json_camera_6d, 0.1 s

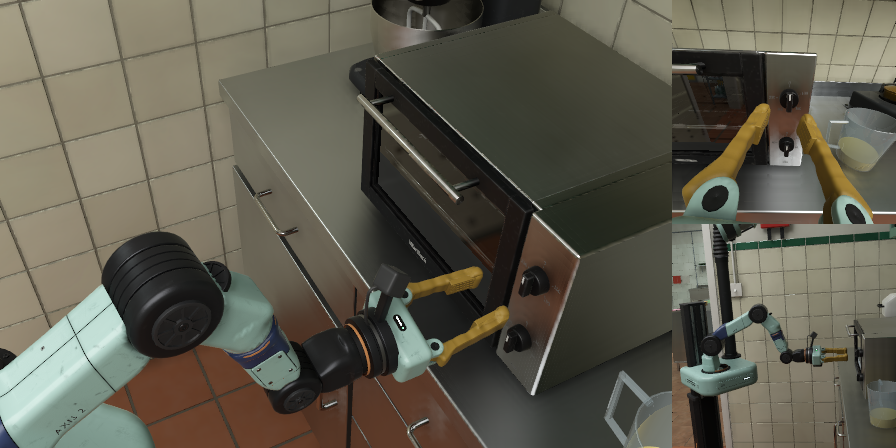R 154 81 764, 89 -30 34, 43 76 -48, 36. Camera 1613, 1 -74 -68
{"arm": {"position": [0.154, 0.081, 0.764], "rotation": [0.113, -0.580, -0.807, 0.435, 0.759, -0.485], "gripper": 0.036}}

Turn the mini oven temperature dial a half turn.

{"arm": {"position": [0.166, 0.078, 0.765], "rotation": [0.113, -0.580, -0.807, 0.435, 0.759, -0.485], "gripper": 0.036}}
